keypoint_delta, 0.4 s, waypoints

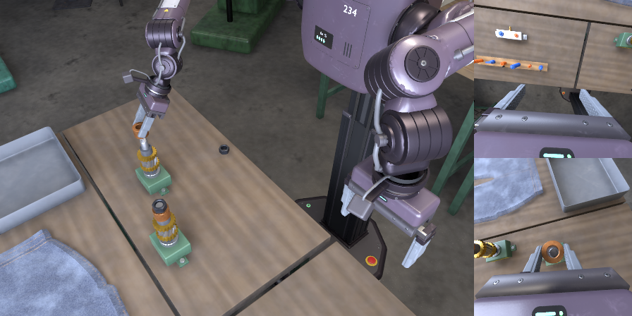R -308 764 863, -49 84 -24, -43 1 90, 41. L 196 546 356, 0 100 0, -61 0 79, 110. Base. Camera 993, -3 72 69, 100 4 0

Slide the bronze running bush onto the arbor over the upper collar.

R500516500495499513506499489 L500500500 B500500500
